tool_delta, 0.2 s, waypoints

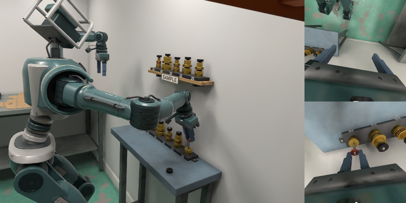R 195 400 913, 29 94 18, -52 0 85, 22. L -302 181 1327, 0 100 0, -47 0 88, 110. Base. Camera 494, 1 25 97, 100 -6 0

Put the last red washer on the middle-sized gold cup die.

R509500525500500500478 L500500500 B500500500
